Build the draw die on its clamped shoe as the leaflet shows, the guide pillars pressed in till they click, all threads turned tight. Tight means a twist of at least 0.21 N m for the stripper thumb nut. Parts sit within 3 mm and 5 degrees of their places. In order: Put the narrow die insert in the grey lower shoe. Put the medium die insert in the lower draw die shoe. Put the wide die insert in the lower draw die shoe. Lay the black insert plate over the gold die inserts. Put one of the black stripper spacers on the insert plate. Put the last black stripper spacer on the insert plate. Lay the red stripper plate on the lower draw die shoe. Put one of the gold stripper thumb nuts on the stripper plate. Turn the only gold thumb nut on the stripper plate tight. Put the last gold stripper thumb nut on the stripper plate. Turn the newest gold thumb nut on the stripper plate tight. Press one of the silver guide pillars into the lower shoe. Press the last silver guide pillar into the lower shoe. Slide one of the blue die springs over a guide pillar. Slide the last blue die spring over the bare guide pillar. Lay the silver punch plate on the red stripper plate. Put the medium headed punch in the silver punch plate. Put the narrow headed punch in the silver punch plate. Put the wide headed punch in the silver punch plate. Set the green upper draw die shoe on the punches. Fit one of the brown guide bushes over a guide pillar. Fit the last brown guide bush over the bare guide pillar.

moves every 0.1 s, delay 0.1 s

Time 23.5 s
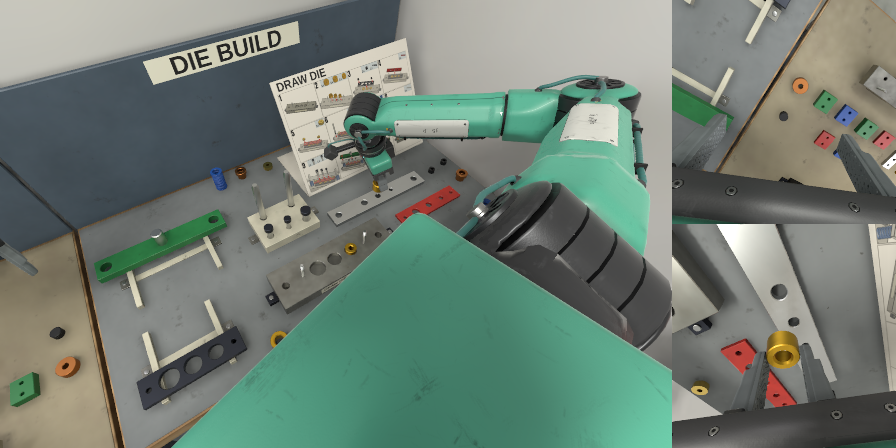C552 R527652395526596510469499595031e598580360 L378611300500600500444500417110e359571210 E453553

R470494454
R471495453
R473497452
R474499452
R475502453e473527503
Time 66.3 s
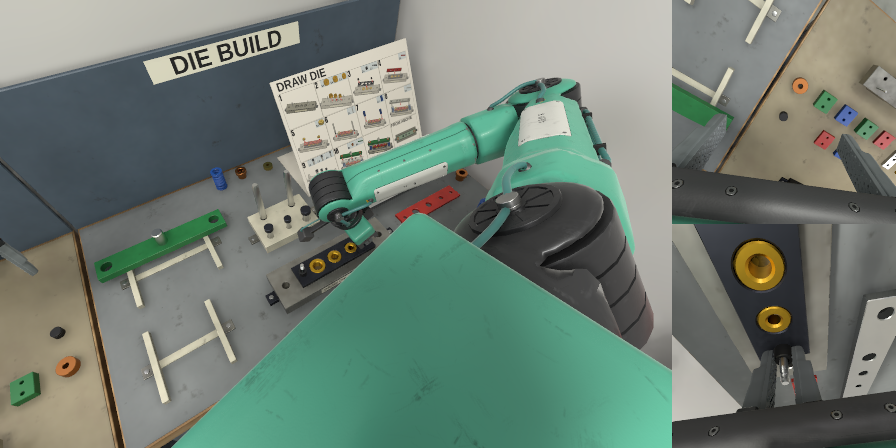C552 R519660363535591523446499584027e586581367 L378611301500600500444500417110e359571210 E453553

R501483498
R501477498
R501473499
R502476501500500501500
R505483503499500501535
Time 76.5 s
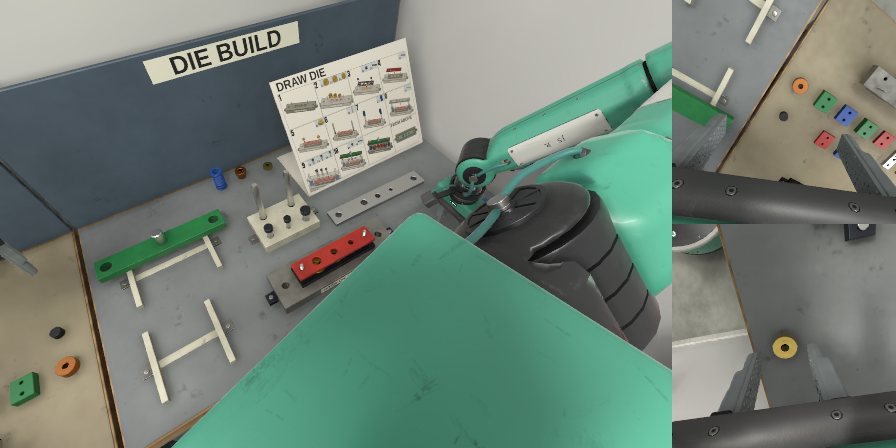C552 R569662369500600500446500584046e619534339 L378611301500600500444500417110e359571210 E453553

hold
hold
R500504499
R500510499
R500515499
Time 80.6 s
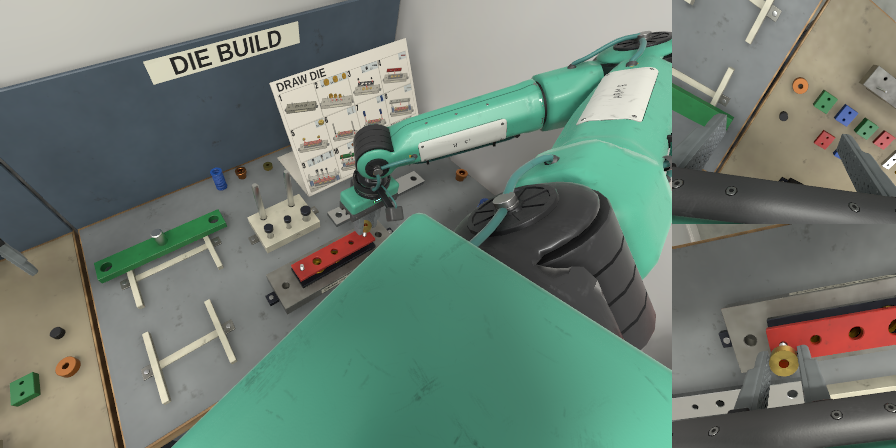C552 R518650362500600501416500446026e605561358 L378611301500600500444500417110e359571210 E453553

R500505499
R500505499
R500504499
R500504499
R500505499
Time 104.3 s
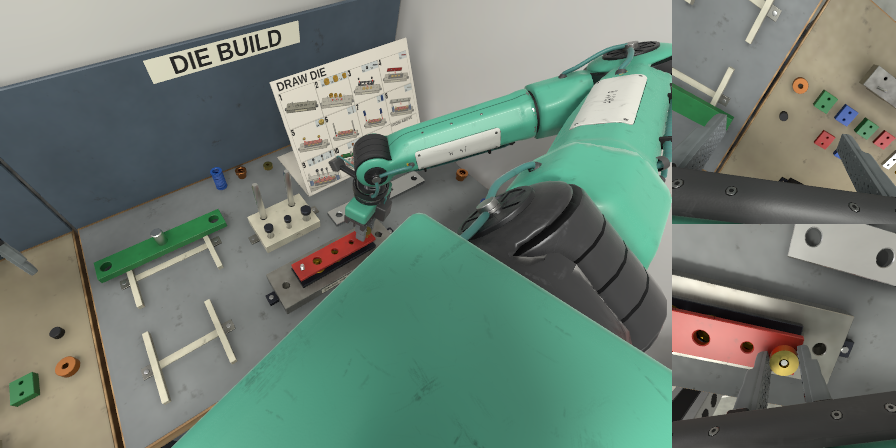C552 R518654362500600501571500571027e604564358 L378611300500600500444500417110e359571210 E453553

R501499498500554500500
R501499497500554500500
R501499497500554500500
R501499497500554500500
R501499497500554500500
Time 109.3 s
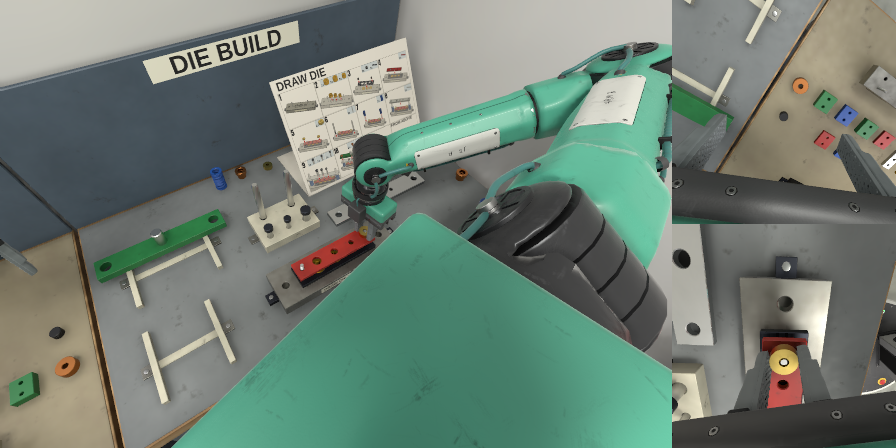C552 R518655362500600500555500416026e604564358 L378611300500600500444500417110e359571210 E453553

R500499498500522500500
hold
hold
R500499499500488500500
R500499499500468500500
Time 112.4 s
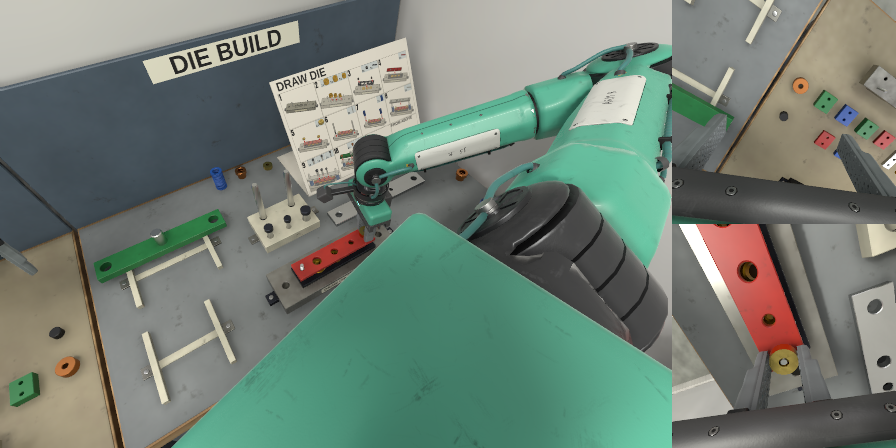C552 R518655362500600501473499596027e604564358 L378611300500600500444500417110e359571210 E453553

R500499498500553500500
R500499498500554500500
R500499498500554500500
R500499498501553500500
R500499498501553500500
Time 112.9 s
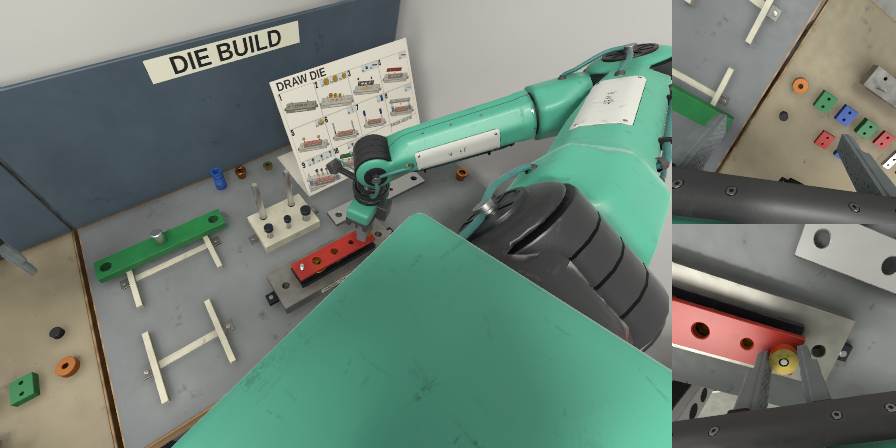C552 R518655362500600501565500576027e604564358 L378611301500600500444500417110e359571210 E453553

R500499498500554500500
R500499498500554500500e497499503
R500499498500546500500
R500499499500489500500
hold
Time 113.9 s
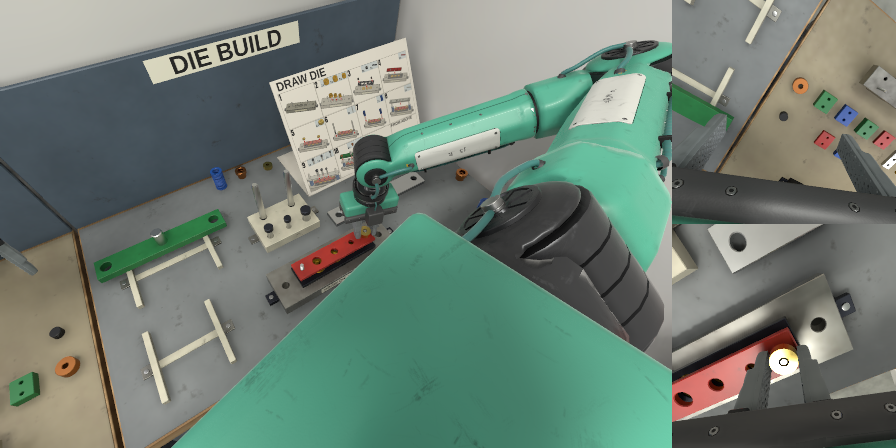C552 R518655362500600501597500525026e604564359 L378611301500600500444500417110e359571210 E453553

R500499499500518500500
R500499499500518500500
R500499498501516500500
R500499498501513500500
R500499498500508500500
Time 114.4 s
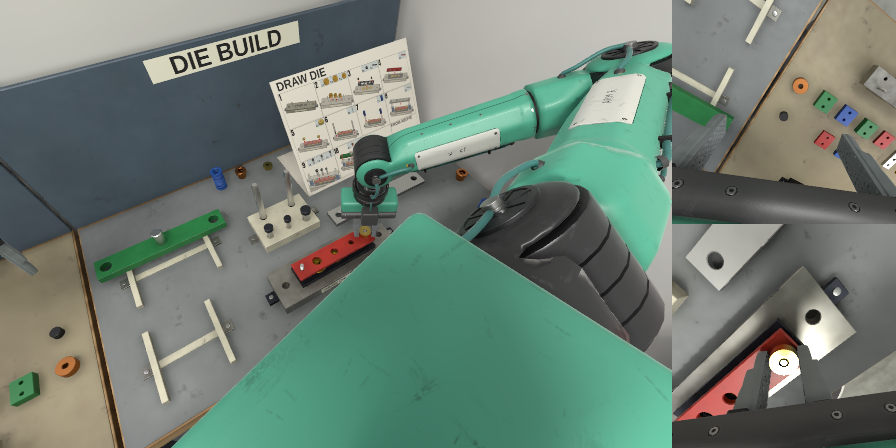C552 R518655362500600501600500497027e604564359 L378611301500600500444500417110e359571210 E453553

hold
hold
R500499499500507500500
R500499499500513500500
R500499499500514500500
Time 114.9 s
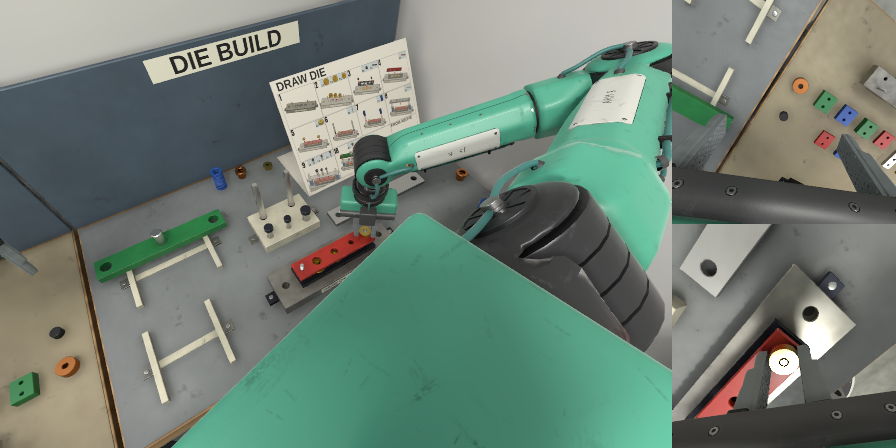C552 R518655362500600501599500485027e604564359 L378611301500600500444500417110e359571210 E453553

R500499498500513500500
R500499498500512500500
R500499498500510500500
R500499499500507500500
hold
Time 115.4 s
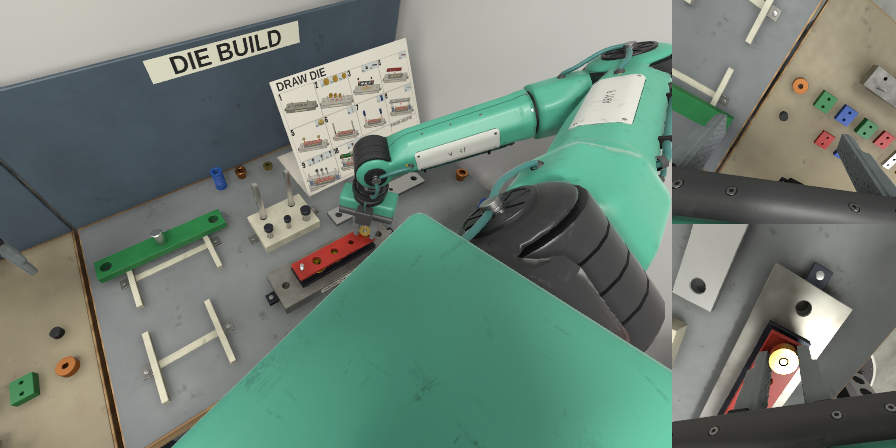C552 R518655362500600501595500468026e604564359 L378611301500600500444500417110e359571210 E453553

hold
hold
hold
R501499499501501500511
hold
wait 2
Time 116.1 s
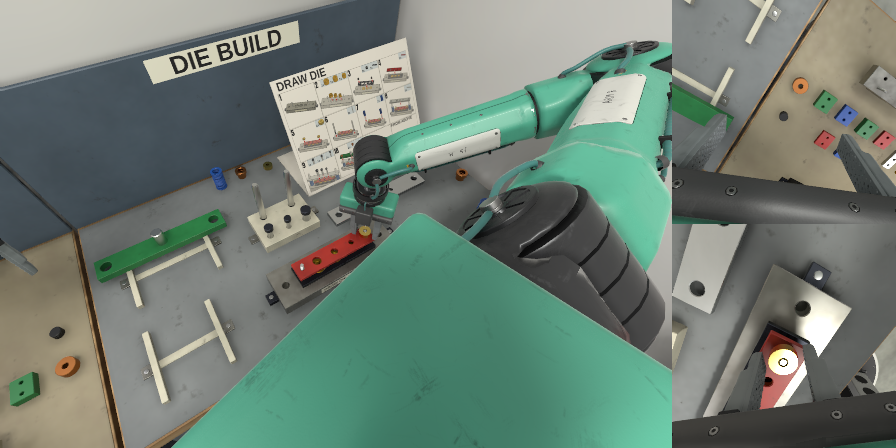C552 R518655362500600501595501467037e604564359 L378611301500600500444500417110e359571210 E453553

R500494499
R500487499
R498480499500498500500
R496475499499494500500
R489472501499488500509
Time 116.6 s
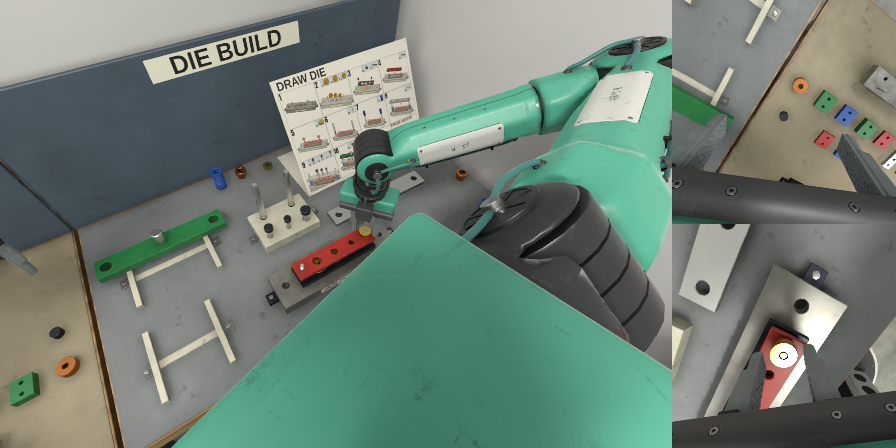C552 R518649362500600501595501469037e605561358 L378611301500600500444500417110e359571210 E453553

R480470504498480501500
R470470508497473500500
R464471512497468500500
R461474515497465500500
R461478518497463500500
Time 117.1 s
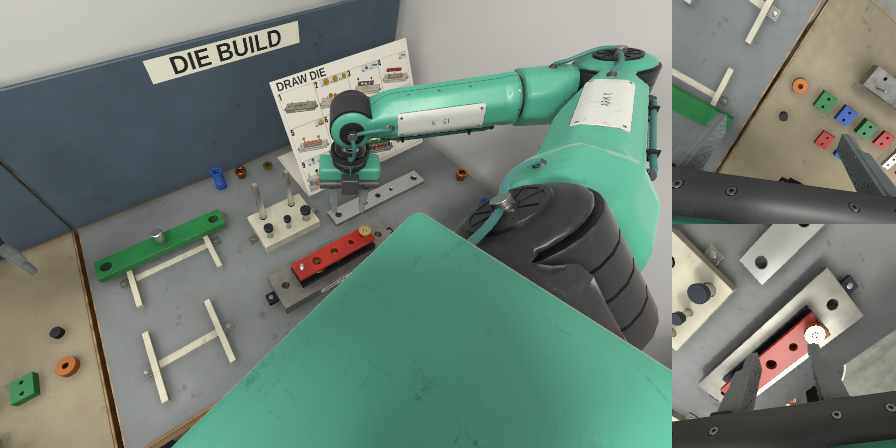C552 R504634367500600496599500514046e594572365 L378611301500600500444500417110e359571210 E453553

R462483520498463499500e454525520
R463487522498463499500e452521518
R464491524498463498500e451517516
R466496526498463498500
R468500527499463498500
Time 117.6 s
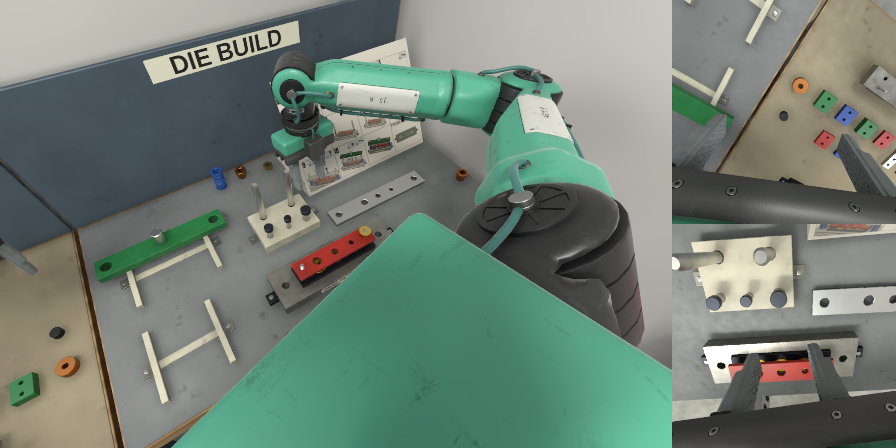C552 R484627379507599493568500573046e570582373 L378611300500600500444500417110e359571210 E453553

R471503529499464498500
R473506531499464497500
R474510532500463497500
R476513533501463497500
R478516534501463498500
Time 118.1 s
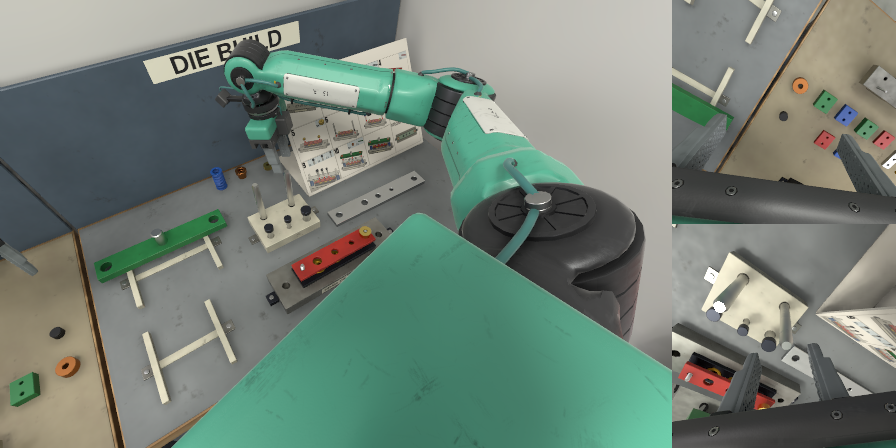C552 R469631396516599498507501600046e549584377 L378611300500600500444500417110e359571210 E453553

R480519535501463498500
R481522536502463498500
R483525537503463498500
R485528538503463498500
R487530537503464498500
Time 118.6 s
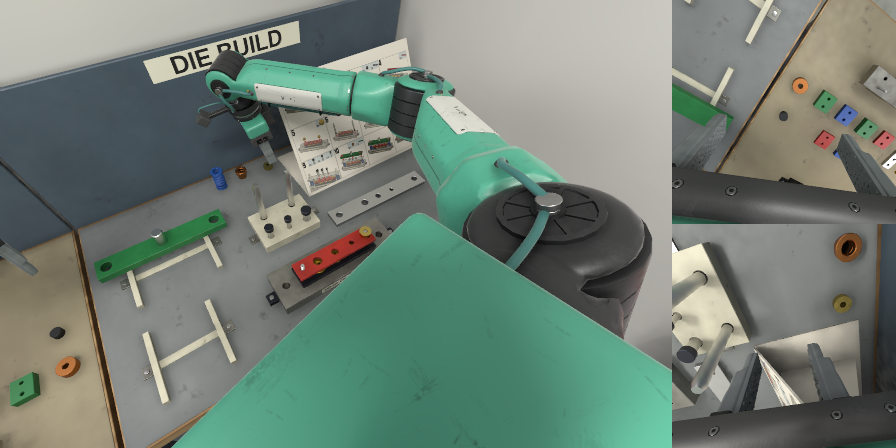C552 R458642415518598512443501582046e535584377 L378611300500600500444500417110e359571210 E453553

R488532536503466499500
R491530532503470500500
R494527525503476500500
R497521518503482500500
R499516510502488500500
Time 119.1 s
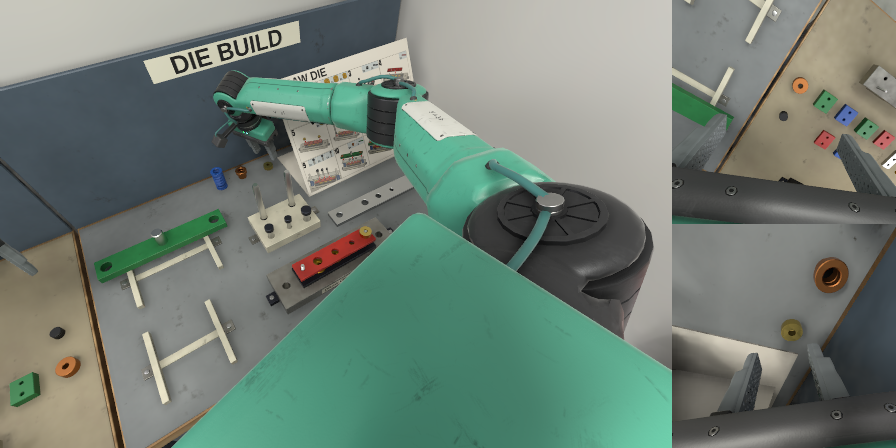C552 R453658432511597523409501541046e527587375 L378611300500600500444500417110e359571209 E453553

R501509505501493500500
R501503501
hold
hold
R501504499501500501500
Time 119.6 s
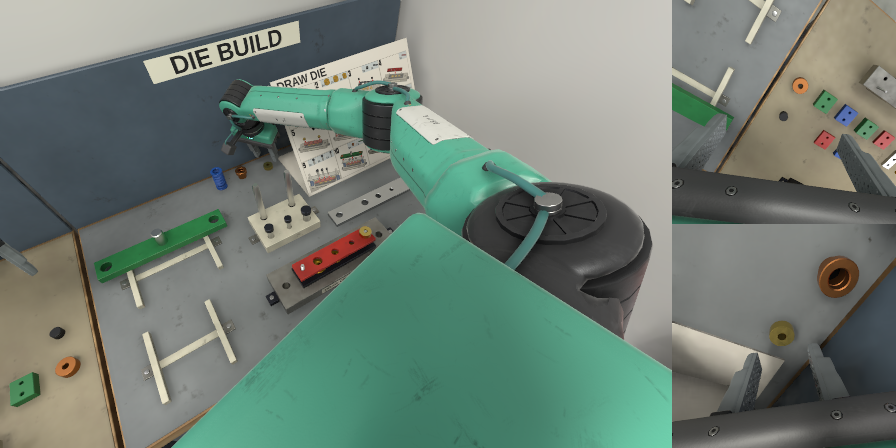C552 R452661434509596525406500533046e527588374 L378611300500600500444500417110e359571210 E453553

R501510498
R501515498
R500516498
R500514498
R500509499
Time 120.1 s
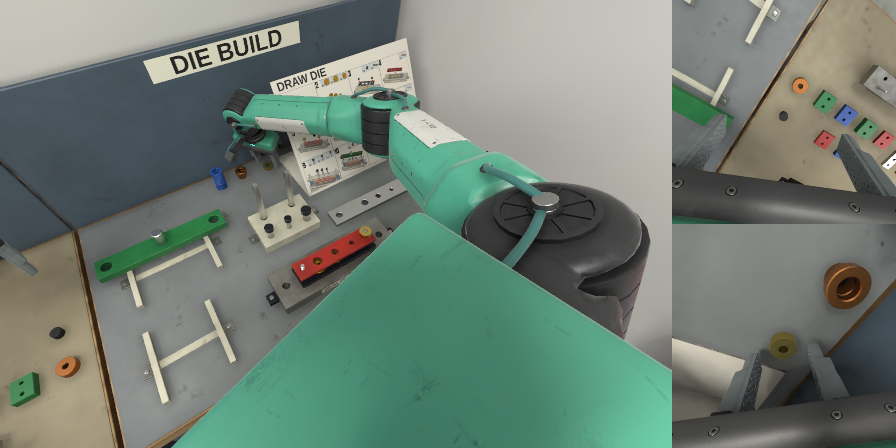C552 R453668434508596526406500533046e525591373 L378611300500600500444500417110e359571210 E453553

R501503499501500500500
R501500499
hold
hold
R500498499500500500460
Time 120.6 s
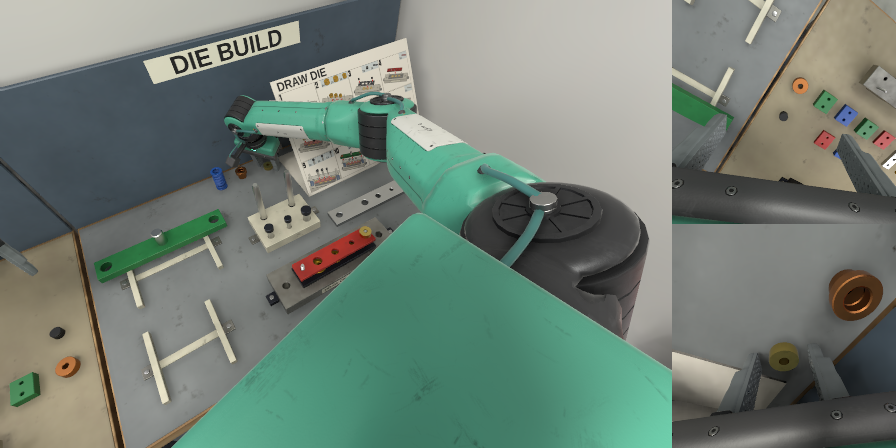C552 R453670434508596527406499533046e525592373 L378611300500600500444500417110e359571210 E453553

R500498499500500500460
R501498498500500500460
R501499498500500500473
R501498499
R500492498500499500500
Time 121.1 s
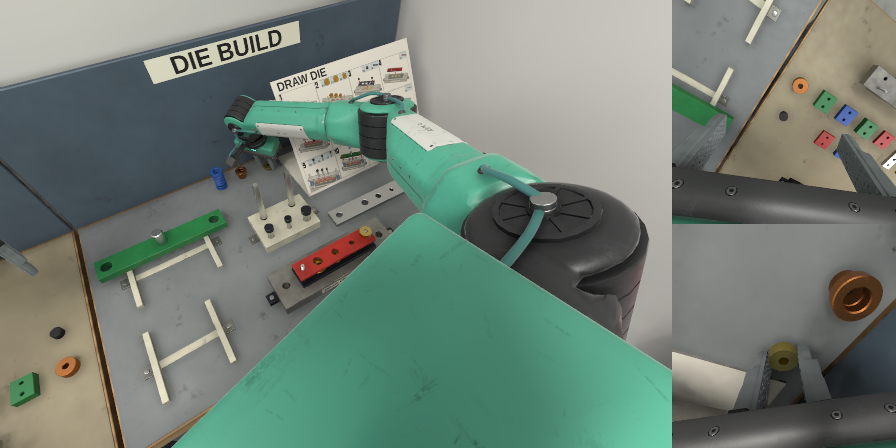C552 R453670434509596526406500533027e525592373 L378611300500600500444500417110e359571210 E453553

R500485496500498500500
R501477489500496500500
R502471481500494500500
R503465472500490500500
R504462466500488500500
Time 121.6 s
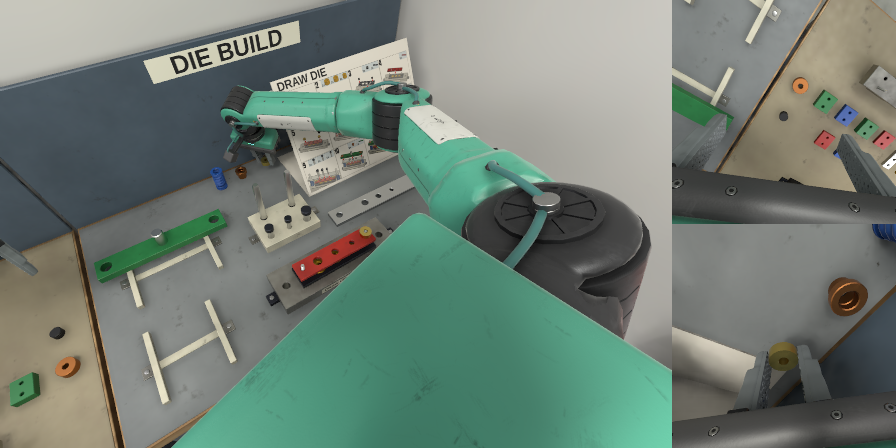C552 R453658427506596527403499523027e534587376 L378611300500600500444500417110e359571209 E453553

R505462462500487500500
R506463460500486499500
R507465457499485499500
R508467456499484500500
R510470454499484500500
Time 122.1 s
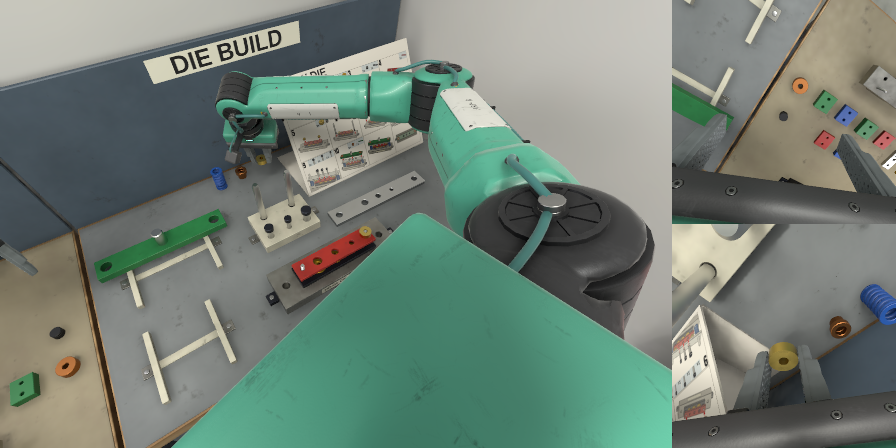C552 R456639406498596528400499497027e549579378 L378611300500600500444500417110e359571210 E453553

R512473453500484499500
R513477451500484499500
R514481450500484500500
R516486449499484500500
R518490449499483500500
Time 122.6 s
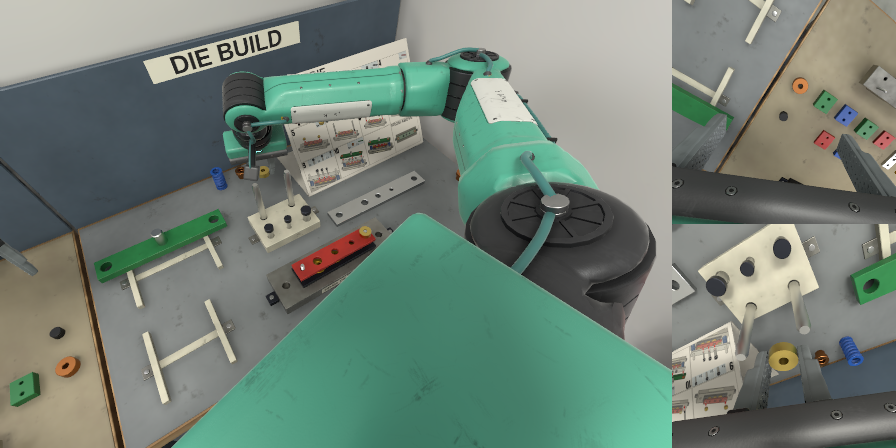C552 R463628381490596527405500468027e560575377 L378611300500600500444500417110e359571210 E453553

R520496449500484499500
R522502449500484499500
R522509450499484500500
R523515453499485500500
R523522456500486500500
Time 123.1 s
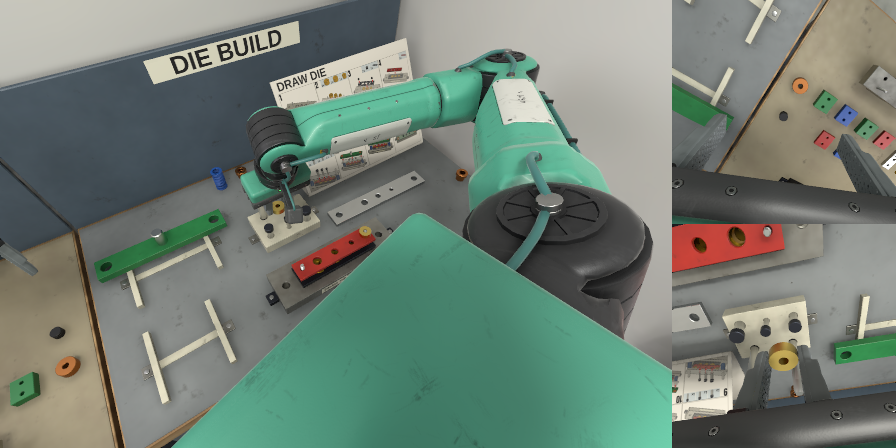C552 R474631355483596524419500442027e570575375 L378611300500600500444500417110e359571210 E453553

R522527461500487500500
R518530469500489500500
R514530478500491500500
R508524486500493500500
R504516493500496500500
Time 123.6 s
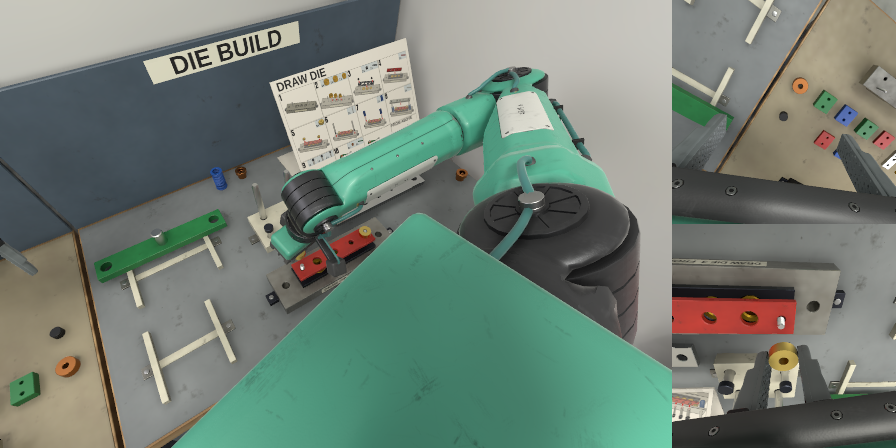C552 R482646341479596521431501427027e575581372 L378611301500600500444500417110e359571210 E453553

R501507497500498500500
hold
hold
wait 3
R500499500
hold
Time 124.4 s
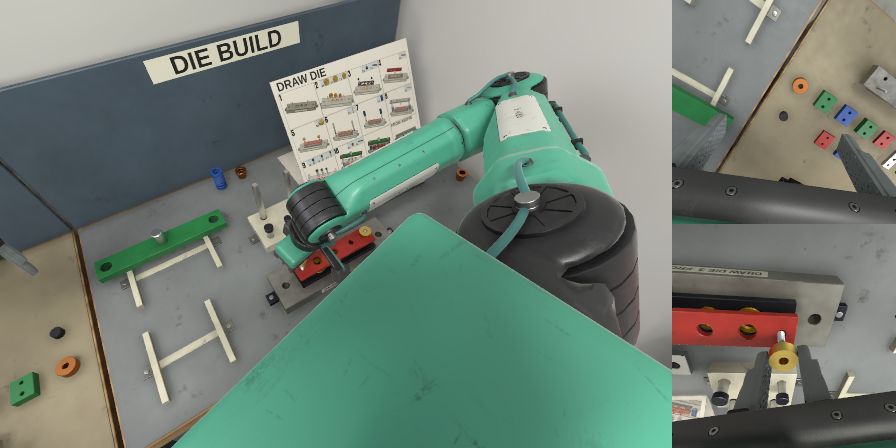C552 R483648341479596520432501426027e575581372 L378611301500600500444500417110e359571210 E453553

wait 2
R501500498
R501502498499500499500
R501504498
R500504499
R500504499
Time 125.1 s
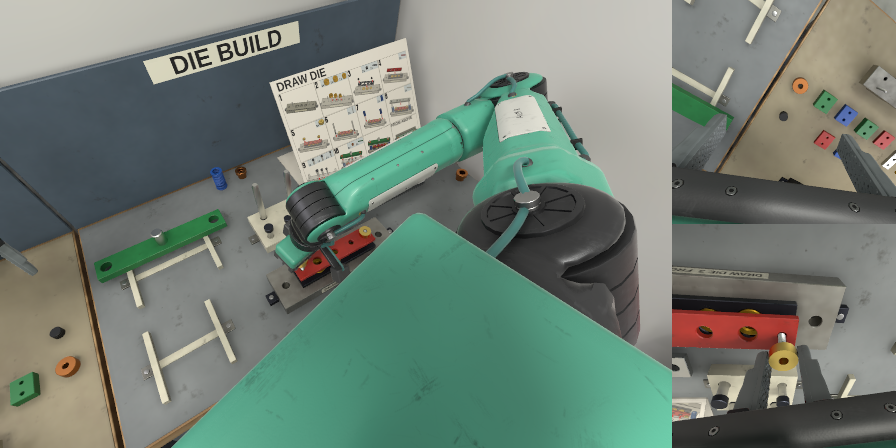C552 R483650341480596519432500426027e575582372 L378611301500600500444500417110e359571210 E453553

R500504499
R500505499
R501505499
R501505499
R500504499
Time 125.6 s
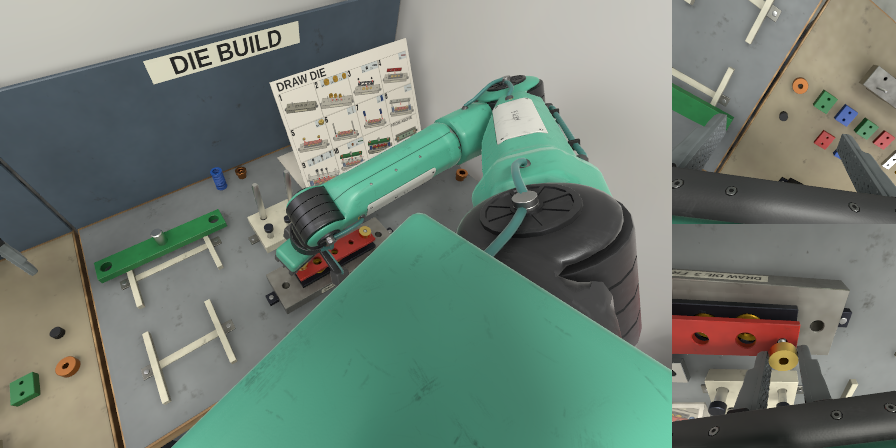C552 R483653341480596519432500426027e575583371 L378611301500600500444500417110e359571210 E453553

R500503498
hold
R500500498
hold
hold
R500499499
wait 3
R500499499500500500511
hold
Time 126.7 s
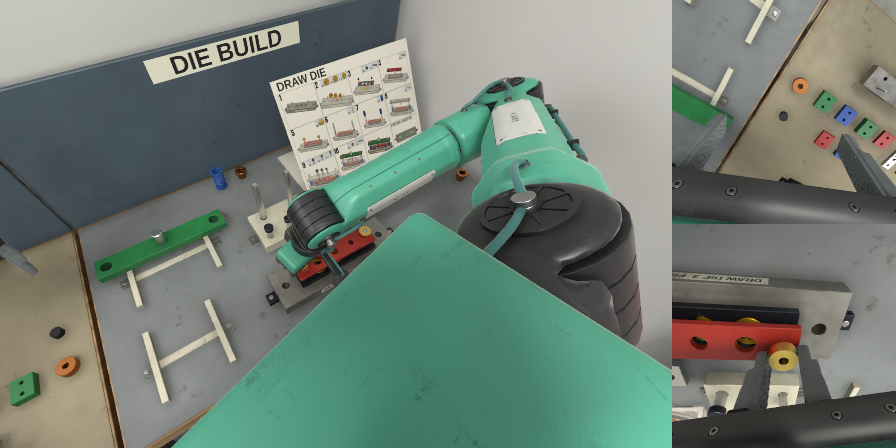C552 R483654341480596519432500426027e575583371 L378611301500600500444500417110e359571210 E453553

hold
hold
hold
R501499498498500498500
R501499498496500495500
R501500498494500492500
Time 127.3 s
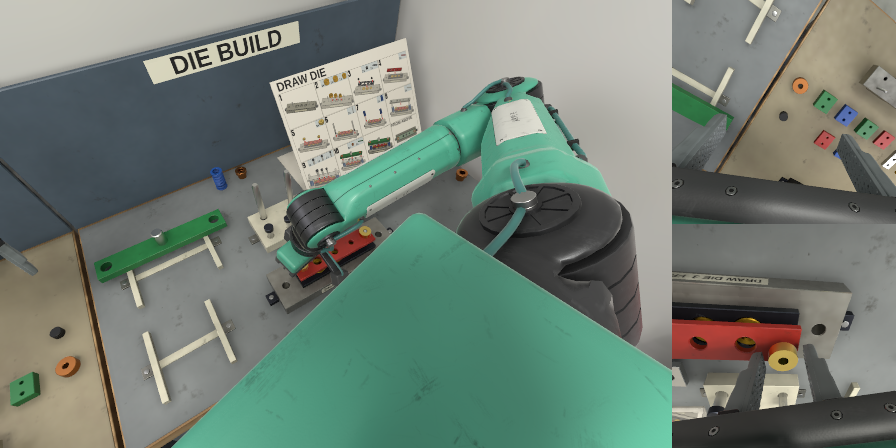C552 R483654341482597517432500426038e574583372 L378611301500600500444500417110e359571210 E453553

R501500498492500491500
R501499497491500491500
R502499497492500491500
R502500498494500493500
R501500499497500496500
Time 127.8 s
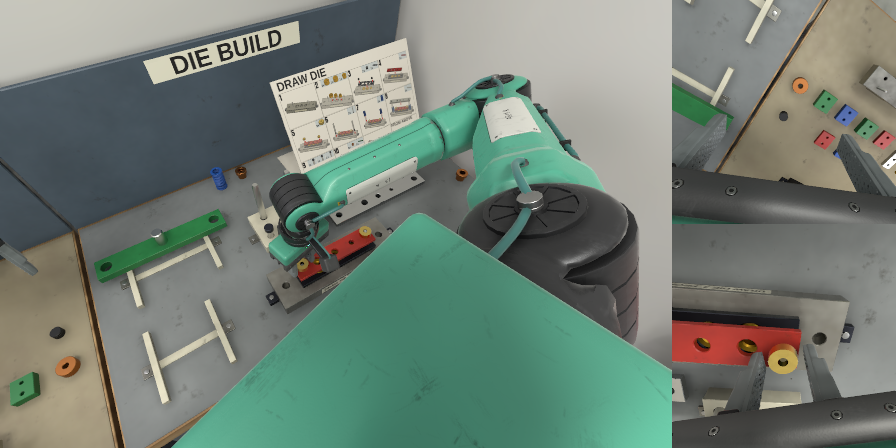C552 R483654340497600503433501426038e569583373 L378611300500600500444500417110e359571210 E453553

hold
hold
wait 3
R501500498
hold
hold
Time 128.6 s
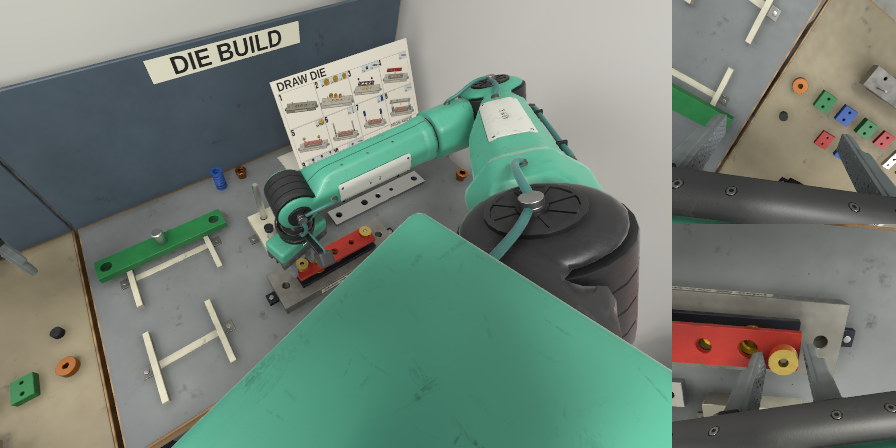C552 R484654340500600502432501426038e568583373 L378611300500600500444500417110e359571210 E453553

hold
R500499500500486500500
R500499500500474499500
R500499499500480499500
R500499499500492500500
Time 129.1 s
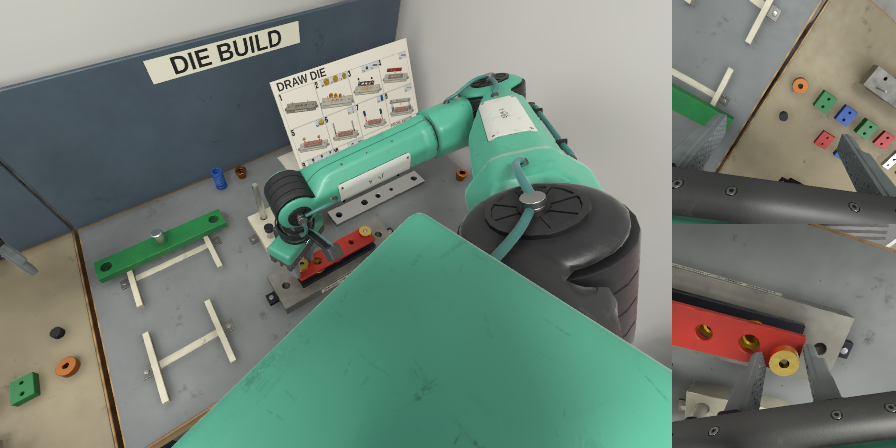C552 R484654340500600501452501412038e568583374 L378611300500600500444500417110e359571210 E453553

hold
hold
R501499499500500500462
hold
R500499499
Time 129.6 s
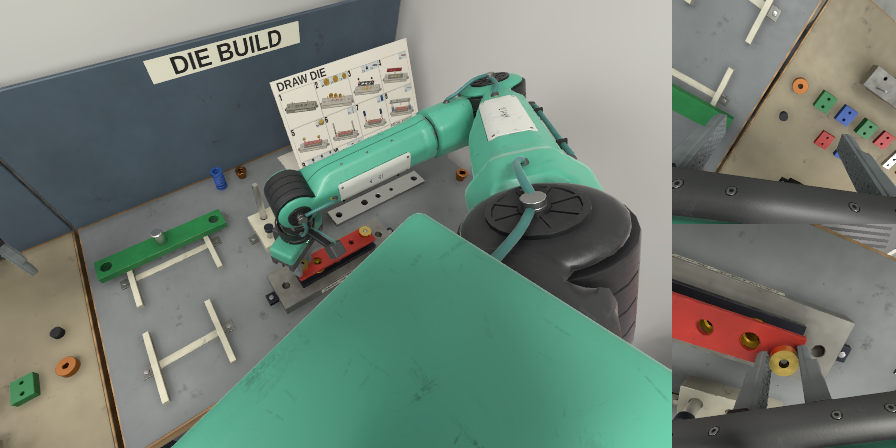C552 R484654340500600501454501411027e568583374 L378611300500600500444500417110e359571210 E453553

hold
R500499499500504500500
R500499499500523500500
R500499499500543501500
R500499499500553501500
